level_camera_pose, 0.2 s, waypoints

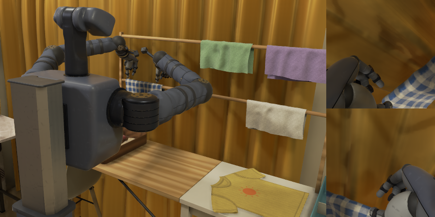R -7 310 1611, -24 84 49, 53 -31 79, 9, tips 15 30 124, 16 65 126, 6 43 74, -10 40 66, -22 39 60. L -165 310 1709, -10 96 25, -55 16 -82, 16, tips 15 -25 124, 16 -68 125, 6 -44 75, -10 -40 66, -21 -39 59. Base. Camera 680, 1 28 96, 100 -4 0
R498577653476584549553469579009t500500500i500500500m500500500r500500500l500500500 L459578677490596525445516418016t500500500i500500500m500500500r500500500l500500500 B500500500

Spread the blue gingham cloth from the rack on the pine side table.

R498577653476584549553469579010t500499500m500501500 Lt500499499
